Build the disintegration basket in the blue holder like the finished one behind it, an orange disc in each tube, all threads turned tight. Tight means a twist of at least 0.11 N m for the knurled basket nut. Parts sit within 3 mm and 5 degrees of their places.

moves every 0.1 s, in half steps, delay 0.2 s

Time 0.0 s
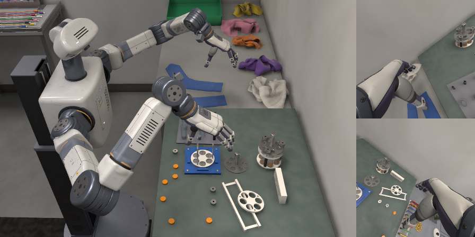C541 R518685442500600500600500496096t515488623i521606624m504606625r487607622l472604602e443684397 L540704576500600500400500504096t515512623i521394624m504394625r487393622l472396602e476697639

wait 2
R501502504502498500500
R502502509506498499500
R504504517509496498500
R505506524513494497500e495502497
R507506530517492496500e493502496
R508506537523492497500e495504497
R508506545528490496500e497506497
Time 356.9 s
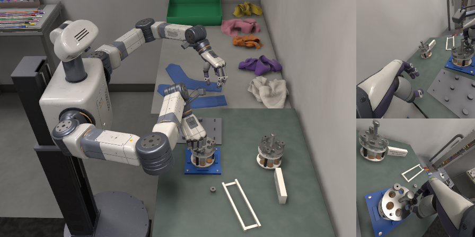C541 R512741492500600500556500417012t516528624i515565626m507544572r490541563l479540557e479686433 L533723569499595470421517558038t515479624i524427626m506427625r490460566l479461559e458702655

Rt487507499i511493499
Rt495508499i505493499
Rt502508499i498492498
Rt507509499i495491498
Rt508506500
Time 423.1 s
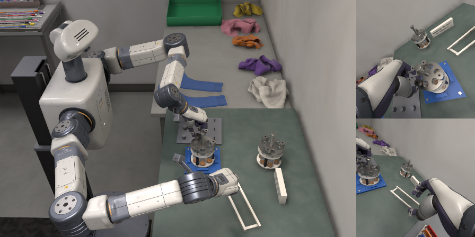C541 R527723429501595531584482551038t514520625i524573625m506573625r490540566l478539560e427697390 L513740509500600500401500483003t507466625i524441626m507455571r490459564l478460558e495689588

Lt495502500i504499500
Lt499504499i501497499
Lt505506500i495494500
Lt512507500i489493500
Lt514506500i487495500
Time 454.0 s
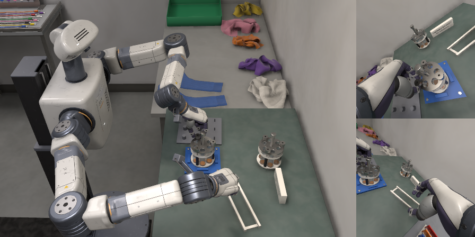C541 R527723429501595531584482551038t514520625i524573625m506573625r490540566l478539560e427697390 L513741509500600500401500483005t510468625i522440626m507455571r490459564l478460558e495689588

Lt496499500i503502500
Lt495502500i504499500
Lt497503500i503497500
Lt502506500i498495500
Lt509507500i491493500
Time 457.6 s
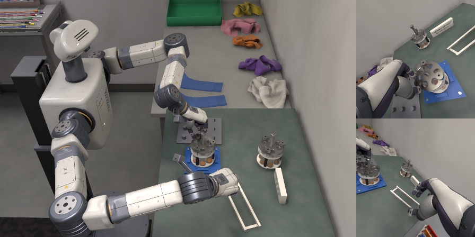C541 R527723429501595531584482551038t514520625i524573625m506573625r490540566l478539560e427697390 L513741509500600500401500483007t515469624i517439626m507455571r490459564l478460558e495689588

Lt497487498i503511497
Li502511497
Lt496497500i503503500
Lt496499500i504501500
Lt495501500i504499500
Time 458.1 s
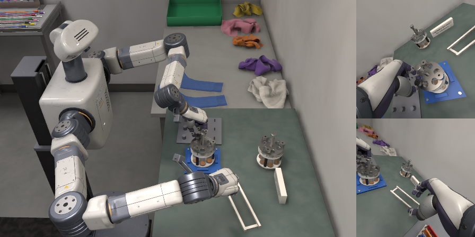C541 R527723429501595531584482551038t514520625i524573625m506573625r490540566l478539560e427697390 L513741509500600500401500483002t506465625i525441625m507455571r490459564l478460558e495689588

Lt498503500i502498500
Lt503506500i496494500
Lt511507500i490493500
Lt514506500i486494500
Lt511502499i490499499
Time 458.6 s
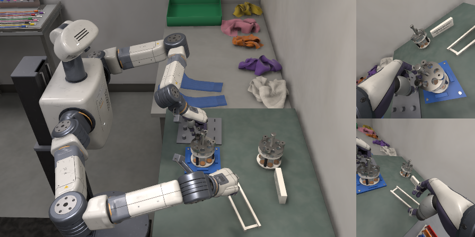C541 R527723429501595531584482551038t514520625i524573625m506573625r490540566l478539560e427697390 L513741509500600500401500483005t502467625i528439626m507455571r490459564l478460558e495689588

Lt506497499i496504499
Lt502491498i500509498
Lt501489498i502511498
Lt498491498
Lt498491498i502509498
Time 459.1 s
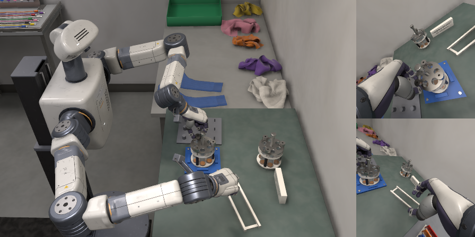C541 R527723429501595531584482551038t514520625i524573625m506573625r490540566l478539560e427697390 L513741509500600500401500483008t516470624i515438625m507455571r490459564l478460558e495689588

Lt497491498i502509498
Lt496490498i503509498
Lt496489498i504510497
Lt496488498i504510497
Lt497488498i504511497
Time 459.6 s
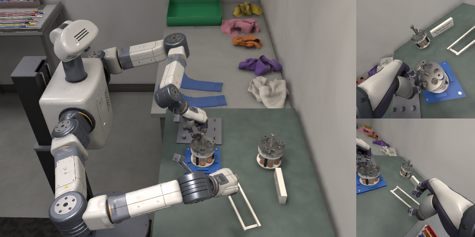C541 R527723429501595531584482551038t514520625i524573625m506573625r490540566l478539560e427697390 L513741509500600500401500483007t513469624i517439626m507455571r490459564l478460558e495689588

Lt498487498i502511497
Li501511497
Lt497498500i503502500
Lt495502500i504499500
Li503498500
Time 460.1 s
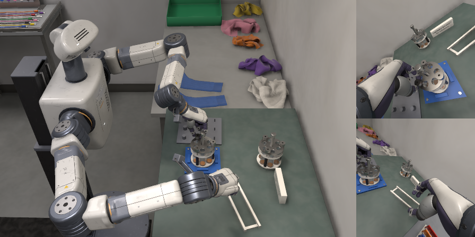C541 R527723429501595531584482551038t514520625i524573625m506573625r490540566l478539560e427697390 L513741509500600500401500483000t505464625i526442626m507455571r490459564l478460558e495689588

Lt501505500i499495500
Lt508507500i492493500
Lt513507500i487494500
Lt513505500i488496500
Lt508499499i494502499
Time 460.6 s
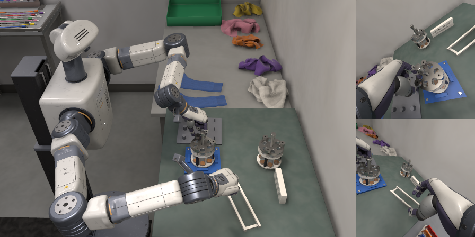C541 R527723429501595531584482551038t514520625i524573625m506573625r490540566l478539560e427697390 L513741509500600500401500483007t504468625i526437626m507455571r490459564l478460558e495689588

Lt504493499i499508499
Lt501489498i501512498
Lt498490498i501510498
hold
Lt497491498i502509498
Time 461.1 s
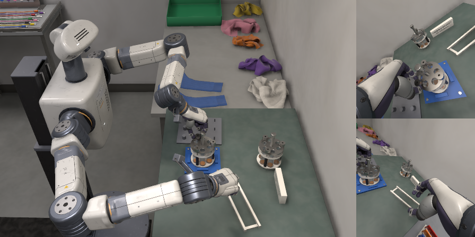C541 R527723429501595531584482551038t514520625i524573625m506573625r490540566l478539560e427697390 L513741509500600500401500483008t516469624i516438625m507455571r490459564l478460558e495689588

Lt497490498i503509498
Lt496489497i504510497
Lt496489498i505510497
Lt496488498i505511497
Lt497487498i503511497
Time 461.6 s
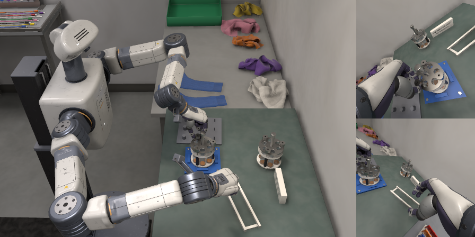C541 R527723429501595531584482551038t514520625i524573625m506573625r490540566l478539560e427697390 L513741509500600500401500483007t513468625i518439626m507455571r490459564l478460558e495689588

Li501511497
Lt496497500i502503500
Lt496500500i504501500
Lt495502500i504499500
Lt499504499i501497499
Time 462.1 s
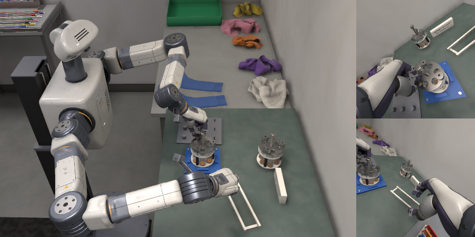C541 R527723429501595531584482551038t514520625i524573625m506573625r490540566l478539560e427697390 L513741509500600500401500483001t505464625i526442626m507455571r490459564l478460558e495689588

Lt505506500i495494500
Lt512507500i489493500
Lt514506500i487495500
Lt510501499i491499499
Lt505495499i497505499
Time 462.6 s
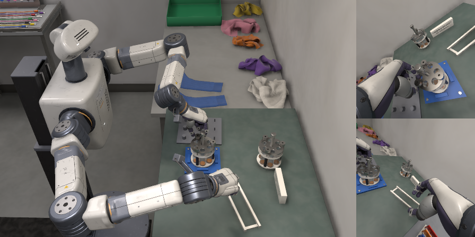C541 R527723429501595531584482551038t514520625i524573625m506573625r490540566l478539560e427697390 L513741509500600500401500483009t507470625i524436626m507455571r490459564l478460558e495689588

Lt502490498i501510498
Lt500489498i501511498
Lt498491498i501509498
hold
Lt497491498i503509498
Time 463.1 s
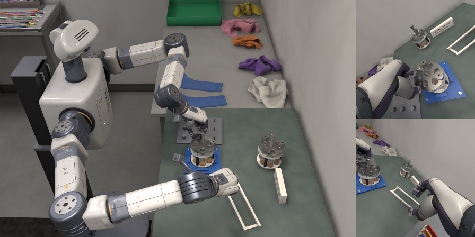C541 R527723429501595531584482551038t514520625i524573625m506573625r490540566l478539560e427697390 L513741509500600500401500483007t516469624i515438625m507455571r490459564l478460558e495689588

Lt496490498i504509498
Lt496489498i505510497
Lt496488498i505511497
Lt497488498
Lt498487498i501511497
Li499511497
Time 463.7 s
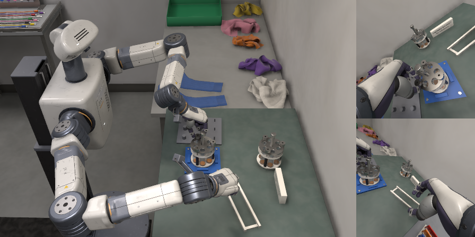C541 R527723429501595531584482551038t514520625i524573625m506573625r490540566l478539560e427697390 L513741509500600500401500483005t510468624i522440626m507455571r490459564l478460558e495689588

Lt496499500i503502500
Lt495502500i505499500
Lt496503500i503498500
L500502500t502505500i498495500
Lt509507500i491493500
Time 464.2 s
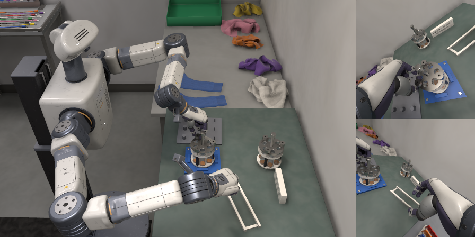C541 R527723429501595531584482551038t514520625i524573625m506573625r490540566l478539560e427697390 L513741509500600500401500483001t502465624i528442626m507455571r490459564l478460558e495689588

Lt514506500i487494500
Lt512503500i489498500
Lt508498499i495503499
Lt503492498i499508498
Lt501489498i501511498
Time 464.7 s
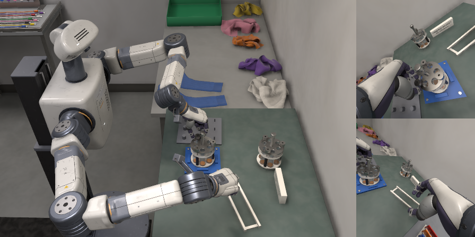C541 R527723429501595531584482551038t514520625i524573625m506573625r490540566l478539560e427697390 L513741509500600500401500483013t514472625i517434626m507455571r490459564l478460558e495689588

Lt498490498i501510498
hold
Lt497491498i502509498
Lt497490498i504509498
Lt496489498i505510497
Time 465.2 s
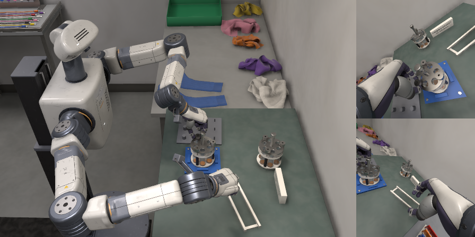C541 R527723429501595531584482551038t514520625i524573625m506573625r490540566l478539560e427697390 L513741509500600500401500483007t515469624i515439625m507455571r490459564l478460558e495689588

Lt496488498i505510497
Lt496488498i503511497
Lt497487498i502511497
Li501511497
Lt497497499i503503499
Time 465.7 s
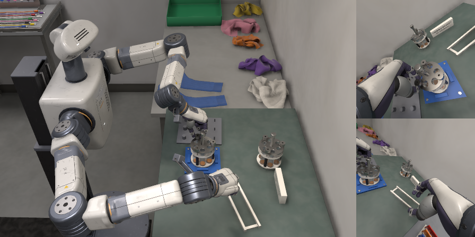C541 R527723429501595531584482551038t514520625i524573625m506573625r490540566l478539560e427697390 L513741509500600500401500483004t507466625i523440626m507455571r490459564l478460558e495689588

Lt496501500i504500500
Lt496502500i504498500
Lt500504500i500496500
Lt507507500i494493500
Lt513507500i488493500
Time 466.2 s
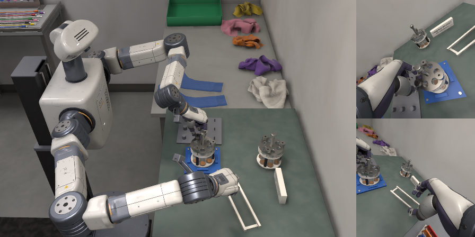C541 R527723429501595531584482551038t514520625i524573625m506573625r490540566l478539560e427697390 L513741509500600500401500483003t501466624i529441626m507455571r490459564l478460558e495689588

Lt513505500i487495500
Lt509500499i492501499
Lt504494499i498507499
Lt501490498i501511498
Lt498490498i501511498
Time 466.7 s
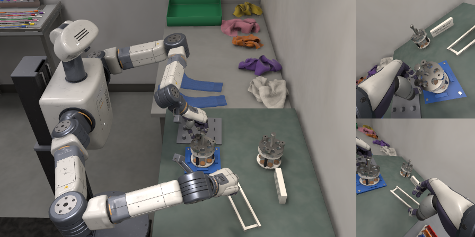C541 R527723429501595531584482551038t514520625i524573625m506573625r490540566l478539560e427697390 L513741509500600500401500483012t516471624i515435625m507455571r490459564l478460558e495689588

Li501509498
Lt498491498i502509498
Lt497490498i503509498
Lt496489498i504509497
Lt496489498i505510497
Lt496488498i504511497
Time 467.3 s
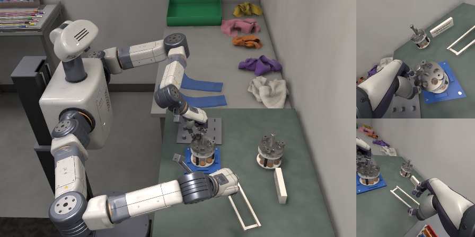C541 R527723429501595531584482551038t514520625i524573625m506573625r490540566l478539560e427697390 L513741509500600500401500483007t515469624i517439626m507455571r490459564l478460558e495689588

Lt497487498i503511497
Li501511497
Lt496496500i503503500
Lt496499500i504501500
Lt495501500i504499500
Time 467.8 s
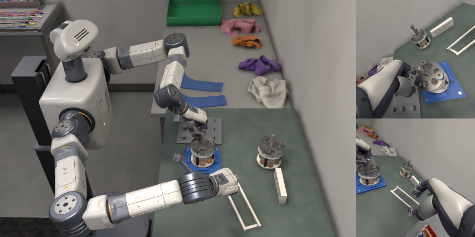C541 R527723429501595531584482551038t514520625i524573625m506573625r490540566l478539560e427697390 L513741509500600500401500483002t506465625i525441626m507455571r490459564l478460558e495689588

Lt498503499i502497499
Lt503506500i496494500
Lt511507500i490493500
Lt514506500i486495500
Lt511502499i490499499
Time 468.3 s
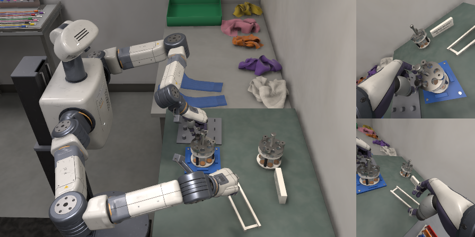C541 R527723429501595531584482551038t514520625i524573625m506573625r490540566l478539560e427697390 L513741509500600500401500483005t502467624i528439625m507455571r490459564l478460558e495689588

Lt506497499i496504499
Lt502491499i500509499
Lt501489498i502511498
Lt498491498
Lt498491498i502509498
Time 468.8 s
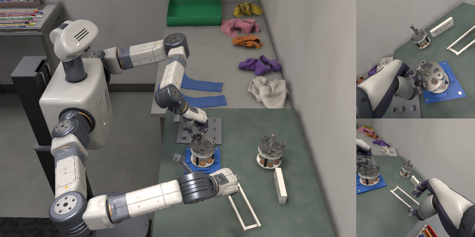C541 R527723429501595531584482551038t514520625i524573625m506573625r490540566l478539560e427697390 L513741509500600500401500483009t516470624i515438625m507455571r490459564l478460558e495689588

Lt497491498i502509498
Lt496490498i503509498
Lt496489497i504510497
Lt496488498i504510497
Lt497488498i504511497
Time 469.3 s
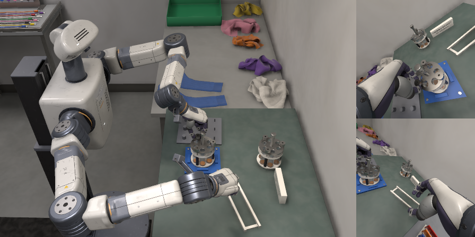C541 R527723429501595531584482551038t514520625i524573625m506573625r490540566l478539560e427697390 L513741509500600500401500483007t513469625i517439626m507455571r490459564l478460558e495689588

Lt498487498i502511497
Li501511497
Lt501492499i500508498
Lt499498500i502503499
Lt496502500i504499500
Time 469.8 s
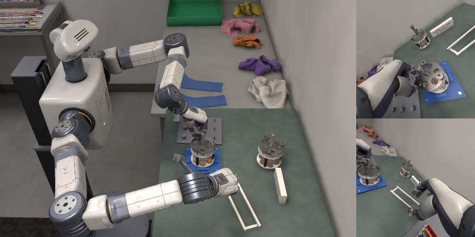C541 R527723429501595531584482551038t514520625i524573625m506573625r490540566l478539560e427697390 L513741509500600500401500483000t505464624i526442626m507455571r490459564l478460558e495689588

Lt496503500i502497500
Lt501505500i498494500
Lt508507500i492493500
Lt512506500i488494500
Lt499500500i501500500
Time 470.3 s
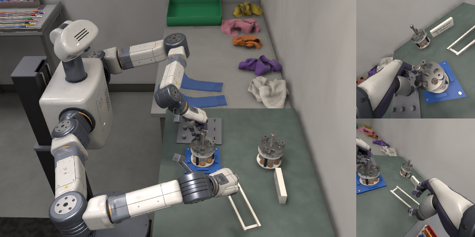C541 R527723429501595531584482551038t514520625i524573625m506573625r490540566l478539560e427697390 L513741509500600500401500483005t501467625i528440625m507455571r490459564l478460558e495689588

Lt500499500i499500500m500500501
Lt505501500i495499500m499501503r500500502l500501501
hold
Lt506491500i495502500m500501502l501501501
Lt502493500i499505500l501500501
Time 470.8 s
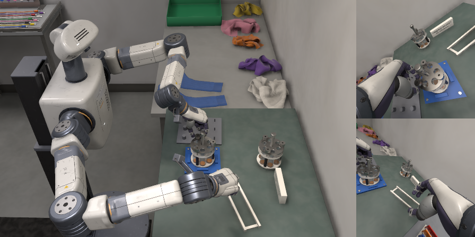C541 R527723429501595531584482551038t514520625i524573625m506573625r490540566l478539560e427697390 L513741509500600500401500483010t509470625i520435626m506456572r490459565l478460558e495689588

Lt501495500i500506500
Lt501500499
Lt501491497i500505498m500500499r500500499l500500499
Lt501487496i501507497m500500497r500500497l500500497
Lt501486497
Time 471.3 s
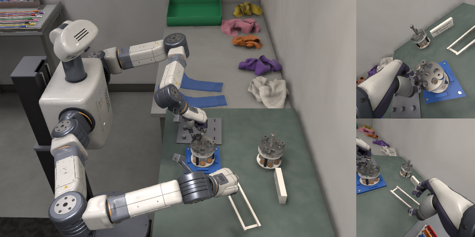C541 R527723429501595531584482551038t514520625i524573625m506573625r490540566l478539560e427697390 L513741509500600500401500483007t515469626i516437626m506457574r490459566l479461560e495689588

Lt501488497m500500497r500500497l501500497
Li501507498m500500497r500500497l501499498
Lm500500497l501499498
Lm500500497r500500497l500500498
hold
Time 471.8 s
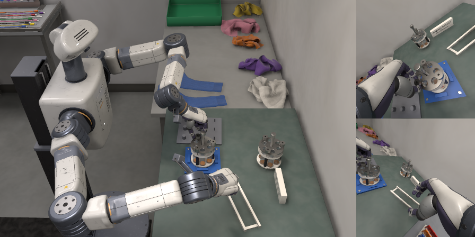C541 R527723429501595531584482551038t514520625i524573625m506573625r490540566l478539560e427697390 L513741509500600500401500483006t514467625i516437625m507456570r490459562l479461556e495689588

Lm500500497r500499497l500499498
hold
hold
Lt502489497m500499498r500499499
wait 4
Lt501494499i501505499m500500501r500500501l500500501
Lt500503500i500497500m500500502r500500502
Lt500505500i500495500m500500503l500501502
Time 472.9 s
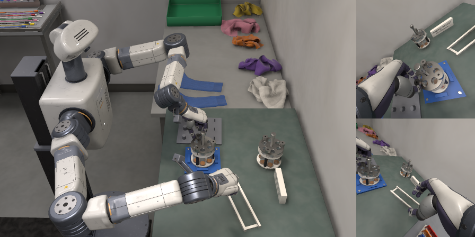C541 R527723429501595531584482551038t514520625i524573625m506573625r490540566l478539560e427697390 L513741509500600500401500483006t514467625i516437625m507455564r490458558l479459553e495689588

Lm500500503r500501502l501501502
Lt501502500i499497500r500501502l501500502
Lm500500502r500500502
Lr500500502l500500502
Lt501496500i500504500m500500502
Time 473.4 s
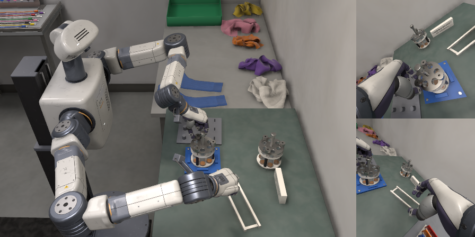C541 R527723429501595531584482551038t514520625i524573625m506573625r490540566l478539560e427697390 L513741509500600500401500483014t515472625i515432625m507455568r490459561l479460555e495689588

Lt501491499i501508499
Lt501488498i502512498r500500501
Lt498489498i501510498
Lm500500501
Lt498490498i502508498l500500501
Lt497489498i503509498
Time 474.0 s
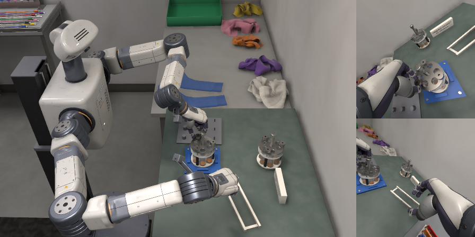C541 R527723429501595531584482551038t514520625i524573625m506573625r490540566l478539560e427697390 L513741509500600500401500483007t515468625i516438625m507455570r490459563l479460557e495689588

Lt497488497i505509497r500500501
Lt496488497i504510497
Lt497487498i504511498
Lt498486498i503511498
hold
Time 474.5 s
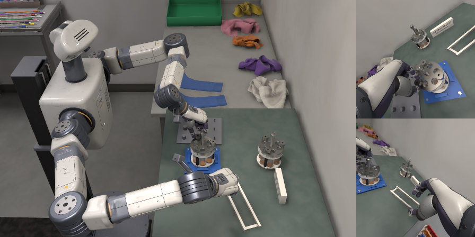C541 R527723429501595531584482551038t514520625i524573625m506573625r490540566l478539560e427697390 L513741509500600500401500483005t509467625i521439625m507455571r490459564l479460558e495689588

Lt497496499i503502499
Lt495499499i503500499
Lt495501499i504498499
Lt499503500i501496500
Lt505507500i495493500
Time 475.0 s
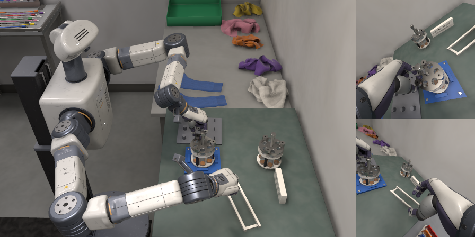C541 R527723429501595531584482551038t514520625i524573625m506573625r490540566l478539560e427697390 L513741509500600500401500483000t501463625i528442625m507455571r490459564l479460558e495689588

Lt511508500i489493500
Lt514506500i487495500
Lt510502500i491499500
Lt505495500i496505500
Lt502490499i500510499
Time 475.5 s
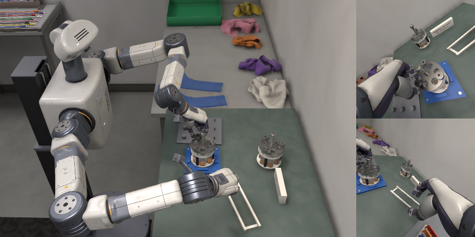C541 R527723429501595531584482551038t514520625i524573625m506573625r490540566l478539560e427697390 L513741509500600500401500483012t513471625i517433625m507455571r490459564l479460558e495689588

Lt501488498i501511498
Lt499490498i502509498
Lt498490498
Lt497490498i503509498
Lt497489497i504509497
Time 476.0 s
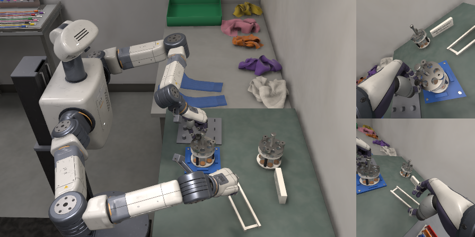C541 R527723429501595531584482551038t514520625i524573625m506573625r490540566l478539560e427697390 L513741509500600500401500483007t514468625i516438625m507455571r490459564l479460558e495689588

Lt497488497i505509497
Lt497487498i504510497
Lt498486498i503511497
Li501511498
Lt501488498
